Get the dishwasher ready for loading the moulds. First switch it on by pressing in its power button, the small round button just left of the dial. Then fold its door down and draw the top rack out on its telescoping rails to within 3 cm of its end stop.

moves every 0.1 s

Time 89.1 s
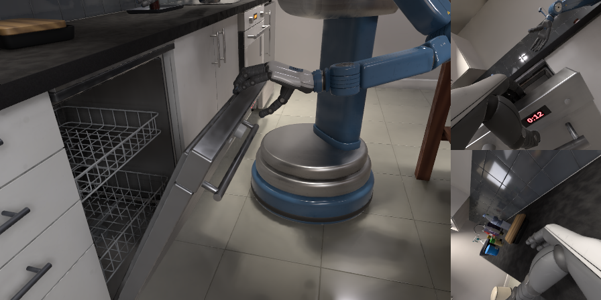C528 R437500573510514401406535496136t521485675i530648677m506649678r482650673l460647646e473513739 L517588497429568516567573484088t521487677i530378678m506377678r482375673l461375655e677554526

L552530490501493498500i500501500m500502500r501504500l500501500e520495546
L550531490500493498500i500501500m500502499r501505500e517493541
L549533491500493497500i500501500m500502499e513494538
L548534492500493496500r500505499e511494535
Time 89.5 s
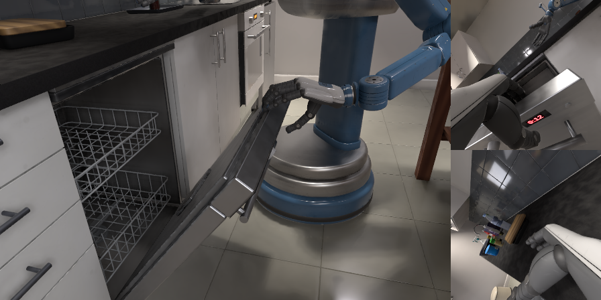C528 R437500573510514401406535496136t521485675i530648677m506649678r482650673l460647646e473513739 L538601492429570509569572491087t521487677i530379678m506379677r483377673l462376655e684552545

L547535492500492496500m500501500e508495532
L546536492500492496500e506495528
L544537492500492495500r500504500e504496524
L543539492500493495500e502498521
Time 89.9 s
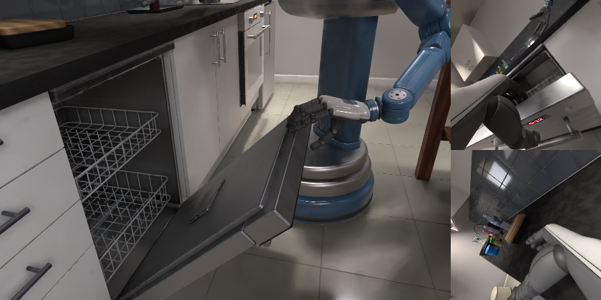C528 R437500573510514401406535496136t521485675i530648677m506649678r482650673l460647646e473513739 L554614488431573502573569498086t521487677i530379678m506380677r482379672l462376655e686551558

L542540493500493494500e500499518
L540541493500492493500e499500516
L538542494500492493500e498500513
L537544495501492493500r500502500
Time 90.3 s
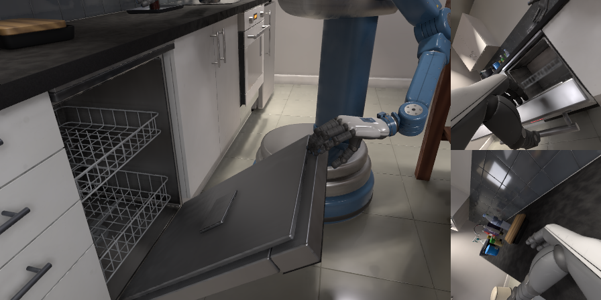C528 R437500573510514401406535496136t521485675i530648677m506649678r482650673l460647646e473513739 L573633484438578494578562507086t521487677i530379678m506380677r482380672l462376655e686551565

L536544495501492492500
L534546495502492491500
L532547495502492490500e496504502
L530548496502492489500e496505499
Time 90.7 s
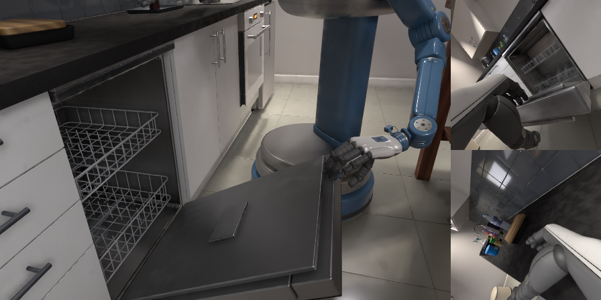C528 R437500573510514401406535496136t521485675i530648677m506649678r482650673l460647646e473513739 L588653482448585490583553517086t521487677i530379678m506380677r482379672l462376655e682554568

L528549497502492489500r500502501e494506499
L526550498503492488500e492507497
L524551498503491487500e491508494
L521552498504491487500e491509491
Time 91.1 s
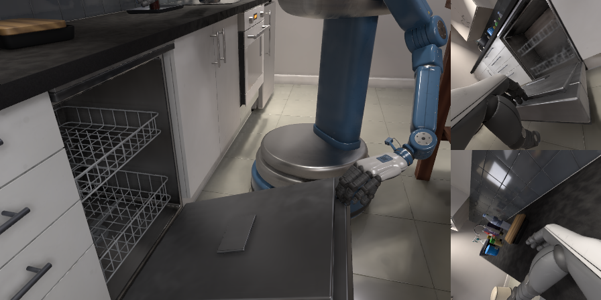C528 R437500573510514401406535496136t521485675i530648677m506649678r482650673l460647646e473513739 L599674480462592488587540528087t521487677i530379678m506378678r482379673l462376655e679557567

L519554498505491486500m499502501e490510487
L516555499506491485500m499504501r500500499e490511482
L513555499506491485500m499506500r500498499e489510477
L510553499506492485500
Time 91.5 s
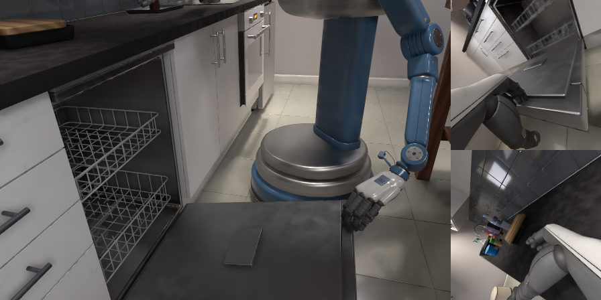C528 R437500573510514401406535496136t521485675i530648677m506649678r482650673l460647646e473513739 L606697480481598492589520542088t521487677i530380678m506376678r482380673l462376655e673563560

L508549500506493485500m500507500
L504539500506494488500m500507500
L502528500504495491500
L502519500503497493500
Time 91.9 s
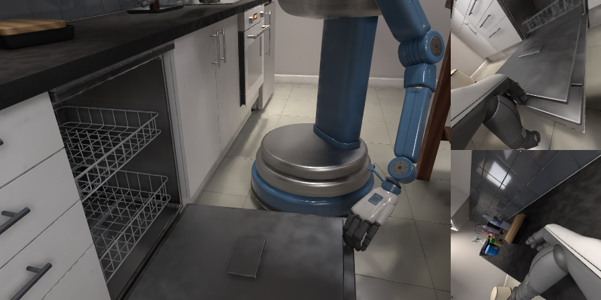C528 R437500573510514401406535496136t521485675i530648677m506649678r482650673l460647646e473513739 L609713480496600499587504549086t521487677i530380678m506381678r482379672l461376655e668566549

L501516501503498494500
L501511500
Lm500502500
L501501501
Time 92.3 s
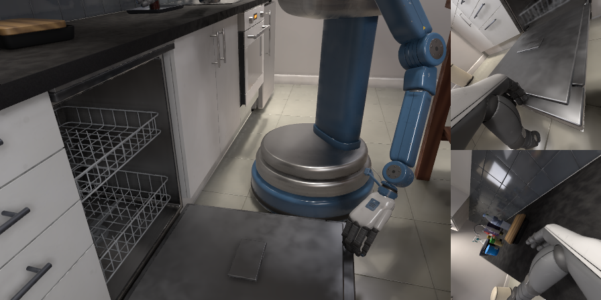C528 R437500573510514401406535496136t521485675i530648677m506649678r482650673l460647646e473513739 L610718479502600501586497552085t521487677i530380678m506382678r482379672l461376655e666567545

Lm500501500
L500498501t500499500i500501500m500503500r500502500l499502500
L497482501500501501500t500496500i500505500m500505500r500505500l499505500e520484487
L494463501500503503500r500505500l500505500e535472484
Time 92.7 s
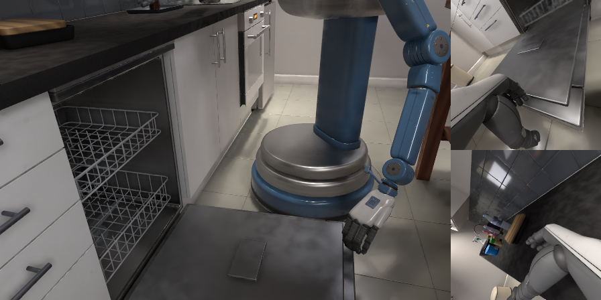C528 R437500572510514401406535496136t521485675i530648677m506649678r482650673l460647646e473513739 L609714480502600501586498551080t521485677i530383678m506386678r482382672l461380655e669564543

L491449501500507508500t500496500i500505500r500505500l500504500e535472500
L487445501499511512500t500496500i500503500
L480445502498513515500t501493500i500504500m500502500
L472449502498513515500t500500499i500501500m500500501
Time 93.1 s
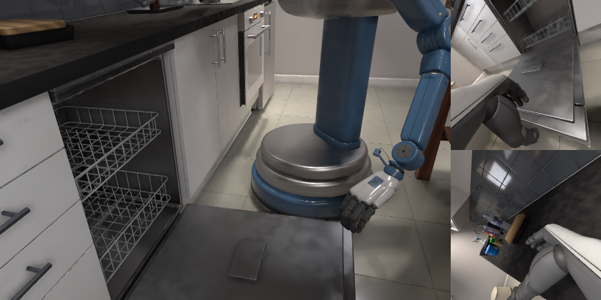C528 R437500573510514401406535496136t521485675i530648677m506649678r482650673l460647646e473513739 L604695480489599500591510540072t521480677i530387678m506387678r482386672l461383655e681555547

L463456504499513515500t500498500i500502500m500501500e501500509
L457463505499513515500t500501500i500499500m500499500e495505502
L452469507499513516500e488511500
L449472507499513515500
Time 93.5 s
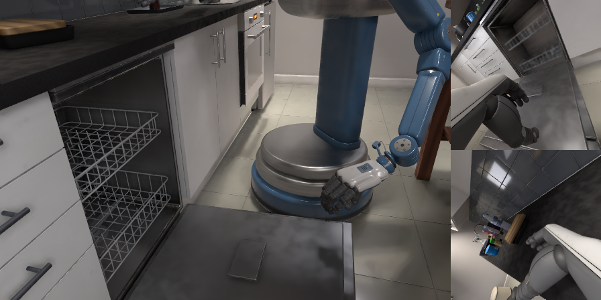C528 R437500573510514401406535496136t521485675i530648677m506649678r482650673l460647646e473513739 L584678484468595502593531520071t521480677i530387678m506387678r482386672l461383655e680556550

L448473507499513515500
L447474507499513515500
L448475508499512514500e479516489
L447474507499512514500e478515486
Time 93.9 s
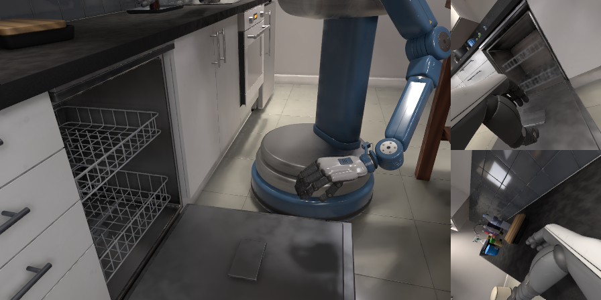C528 R437500573510514401406535496136t521485675i530648677m506649678r482650673l460647646e473513739 L564669487453588506588547505071t521480677i530387678m506387678r482386672l461383655e672562547

L448474507498512514500e476515484
L448474507498512514500
L449475507499512513500
L449475507499512513500
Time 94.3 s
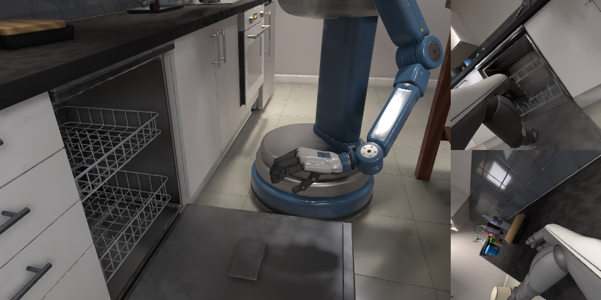C528 R437500573510514401406535496136t521485675i530648677m506649678r482650673l460647646e473513739 L542658491439578513578562489072t521480677i530387678m506387678r482386672l461383655e662568541

L449475508499510512500e471514483
L449474509499508509500
L450472510500505505500
L450470512
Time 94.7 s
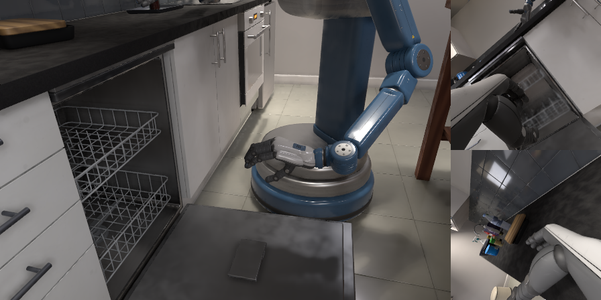C528 R437500573510514401406535496136t521485675i530648677m506649678r482650673l460647646e473513739 L518646495432570521567571480072t521480677i530387678m506387678r482386672l461383655e652573535

L451469514
L451468513e487504493
L452469513e486504490
L451469513e483505489
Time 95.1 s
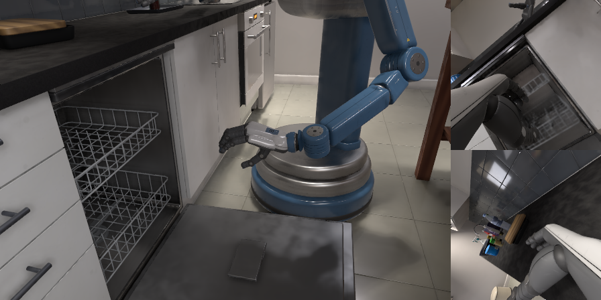C528 R437500573510514401406535496136t521485675i530648677m506649678r482650673l460647646e473513739 L498634501432571521568571480072t521480677i530387678m506387678r482386672l461383655e646575532

L451469513e480506489
L451468513e477505487
L451469513e475504485
L451470513e472504483
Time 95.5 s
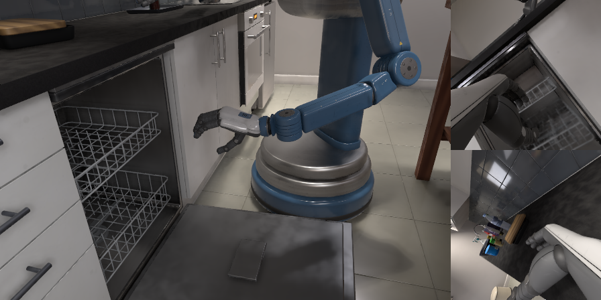C528 R437500573510514401406535496136t521485675i530648677m506649678r482650673l460647646e473513739 L477622507432571521568571480072t521480677i530387678m506387678r482386672l461383655e637577526

L450472514e469504483
L449474514e465504483
L448476514e461504485
L447479515e457504487
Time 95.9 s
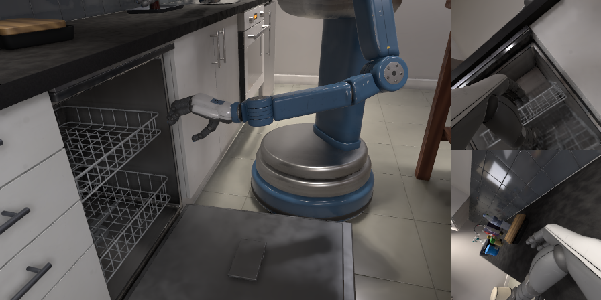C528 R437500573510514401406535496136t521485675i530648677m506649678r482650673l460647646e473513739 L456612513432571521568571480072t521480677i530387678m506387678r482386672l461383655e624578518

L446484516e453504491
L446489515e451504496
L451492514e454504501
L460495512e461502503
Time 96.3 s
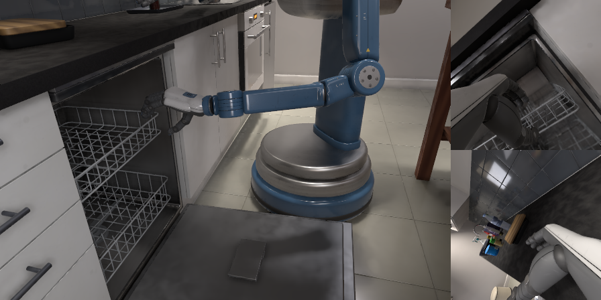C528 R436500573510514401406535496136t521485675i530648677m506649678r482650673l460647646e473513739 L435609519432571521568571480072t521480677i530387678m506387678r482386672l461383655e605579515

L477497507e476501503
L492498502
hold
hold
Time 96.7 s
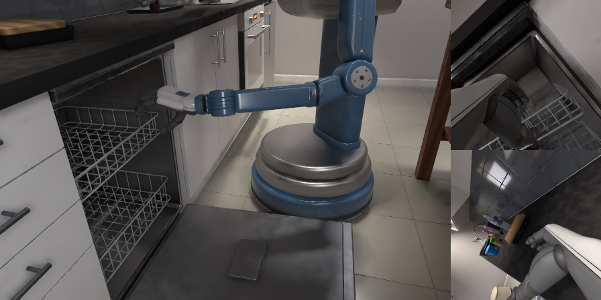C528 R437500573510514401406535496136t521485675i530648677m506649678r482650673l460647646e473513739 L431608520432570521567571480072t521480677i530387678m506387678r482386672l461383655e599579515

L488506504
L475514508
L470522510
L475526507
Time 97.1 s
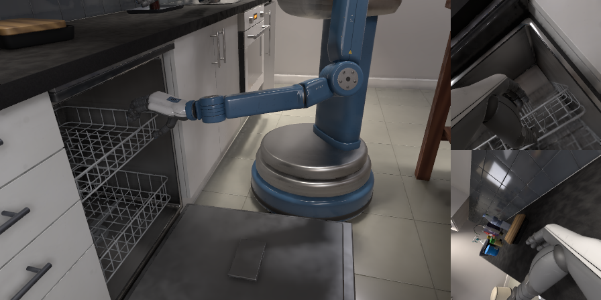C528 R436500573510514401406535496136t521485675i530648677m506649678r482650673l460647646e473513739 L421615523432570521567571480072t521480677i530387678m506387678r482386672l461383655e590580520

L484529505
L494528503
L503523500
L509516498
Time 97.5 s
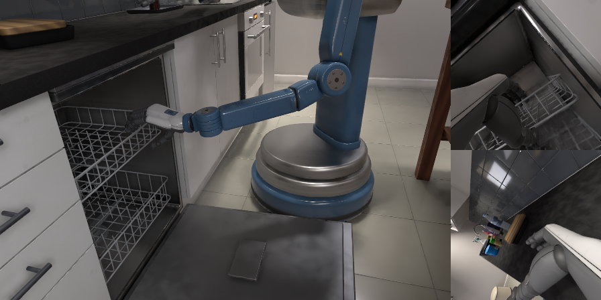C528 R437500573510514401406535496136t521485675i530648677m506649678r482650673l460647646e473513739 L419626524432570521567572480072t521480677i530387678m506387678r482386672l461383655e583582528

L515509495e510501496
L521503494e519500490
L534500490e531501490
L545500487l500502500e540501495
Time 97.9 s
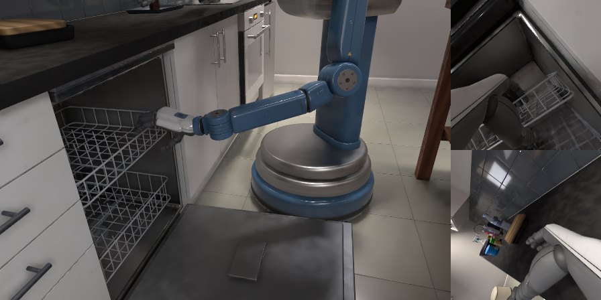C528 R436500573510514401406535496136t521485675i530648677m506649678r482650673l460647646e473513739 L429627521432570520567571480072t521480677i530387678m506387678r482386672l461381655e591582526

L554500485e546500497
L557500484l500503500e548499498
L558500484e548497499
L558500484501500501500l501502501e547496501
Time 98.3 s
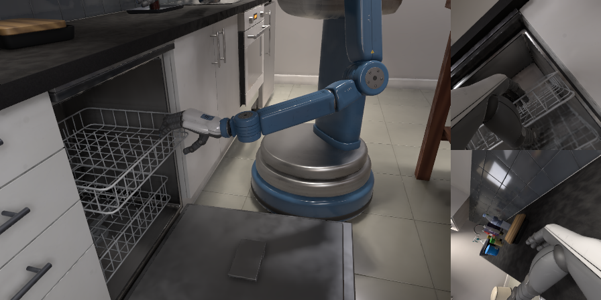C528 R437500573510514401406535496136t521485675i530648677m506649678r482650673l460647646e473513739 L452627514432570520567571480072t521480677i530387678m506387678r482386672l461383655e612582524

L558500483
L558501484
L558500484
L558500484l500502500e542489503
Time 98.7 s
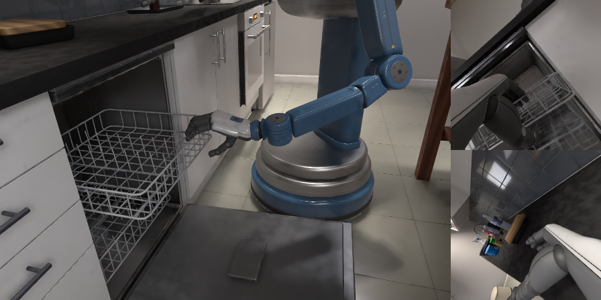C528 R437500573510514401406535496136t521485675i530648677m506649678r482650673l460647646e473513739 L475627507431569520567572480072t521480677i530387678m506387678r482386672l461383655e631579526

L558500484e541487502
L557501484l500502500e538487504
L555501485e535487506
L552501486e531488506
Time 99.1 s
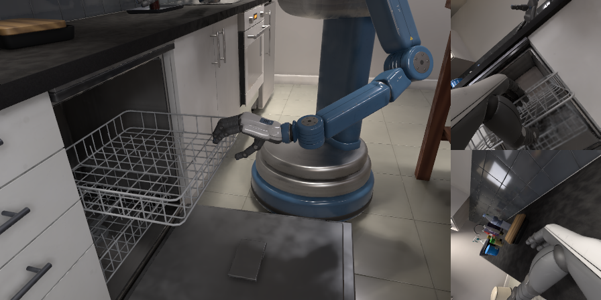C528 R437500573510514401406535496136t521485675i530648677m506649678r482650673l460647646e473513739 L498627500431569520566572480072t521480677i530387678m506387678r482386672l461384655e648573528

L546500487e527488505
L540500489e522490504
L533500491l501501500e517491502
L527500493e514493502
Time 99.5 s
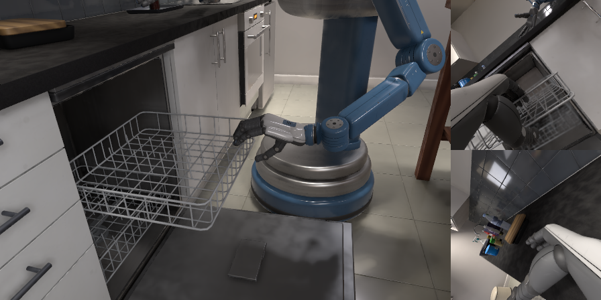C528 R437500573510514401406535496136t521485675i530648677m506649678r482650673l460647646e473513739 L514627496431569520566572480072t521480677i530387678m506387678r482386672l461384655e658569531

L522500494e511494501
L518499496l500499500e508495501
L515499496e507495500
L513499497e506496500
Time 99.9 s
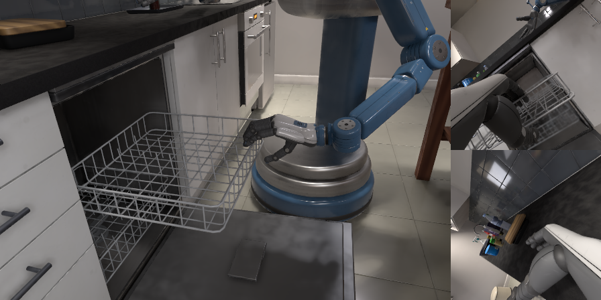C528 R437500573510514401406535496136t521485675i530648677m506649678r482650673l460647646e473513739 L521627494431569521567572480072t521480677i530387678m506387678r482386672l461383655e662567532

L508500498e503498499
Ll500502500
L502499500
Ll500504500
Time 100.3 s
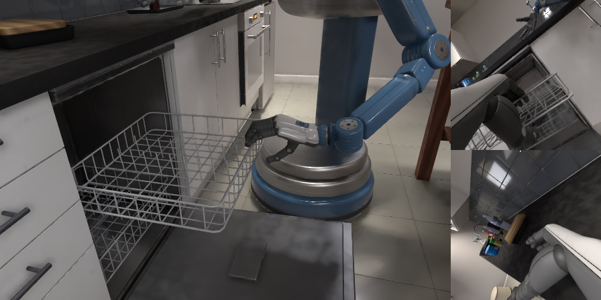C528 R437500573510514401406535496136t521485675i530648677m506649678r482650673l460647646e473513739 L522627494431570521567572480072t521480677i530387678m506387678r482386672l461381655e663566531

L501498500l500505501
L495489502500499501500
L490477503501499503500l500505501
L492461501502499506500l500502500e504498500
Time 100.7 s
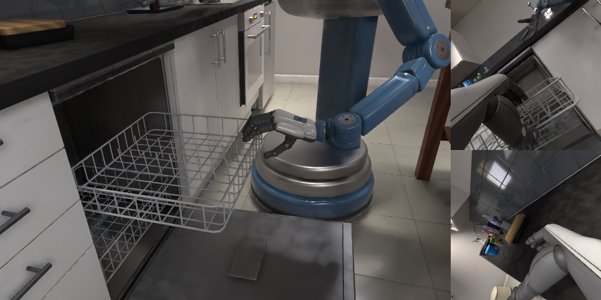C528 R437500572510514401406535496136t521485675i530648677m506649678r482650673l460647646e473513739 L519621494430568521565573481072t521480677i530387678m506387678r482386672l461386655e663566531

L497451496502500508500l500499500
L500446489503500510500l500498500
L500445484503500511500l500498500e498500499
L500446480503500512500e496501495
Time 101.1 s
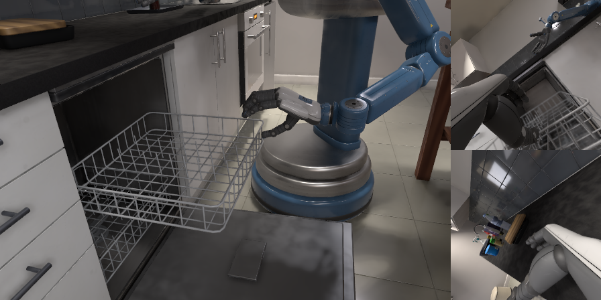C528 R437500573510514401406535496136t521485675i530648677m506649678r482650673l460647646e473513739 L518599489422558523555582483072t521480677i530387678m506387678r482386672l461384655e665564531

L499447478503500512500e494502493
L499453480503500510500e492504493
L498461484503500508500e492504494
L499477491502500505500e494503496
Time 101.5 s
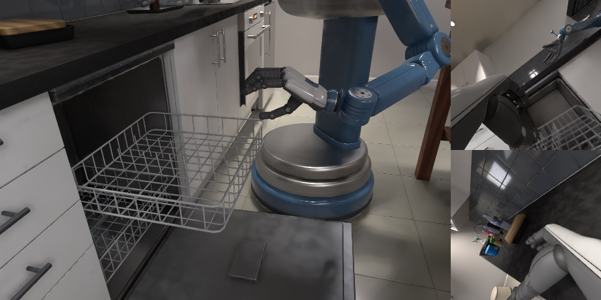C528 R437500573510514401406535496136t521485675i530648677m506649678r482650673l460647646e473513739 L517581482415547525545588487072t521480677i530387678m506387678r482386672l461384655e664565528

L500490497501500503500e496502499
hold
hold
hold
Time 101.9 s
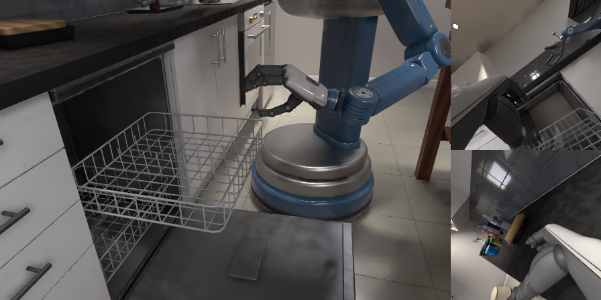C528 R437500573510514401406535496136t521485675i530648677m506649678r482650673l460647646e473513739 L517580482415545526543589487072t521480677i530387678m506387678r482386672l461384655e663565528

hold
hold
L500499501
hold
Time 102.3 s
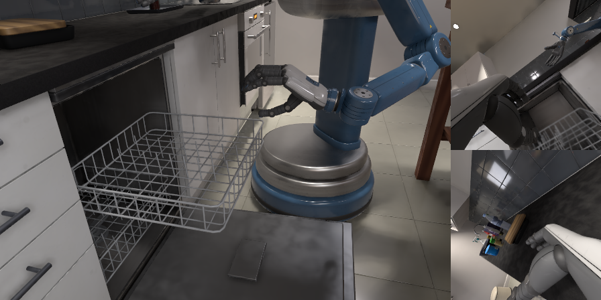C528 R437500573510514401406535496136t521485675i530648677m506649678r482650673l460647646e473513739 L517580482415545526543589487072t521480677i530387678m506387678r482386672l461384655e663565528

hold
hold
hold
hold
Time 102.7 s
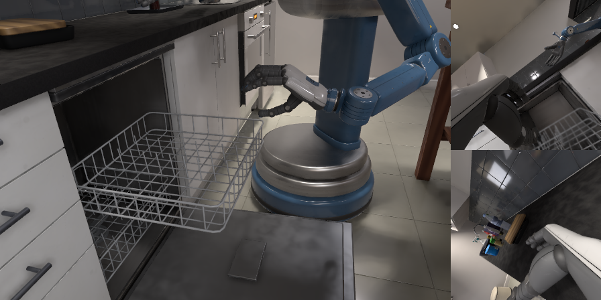C528 R437500573510514401406535496136t521485675i530648677m506649678r482650673l460647646e473513739 L517580482415545526543589487072t521480677i530387678m506387678r482386672l461384655e663565528

done
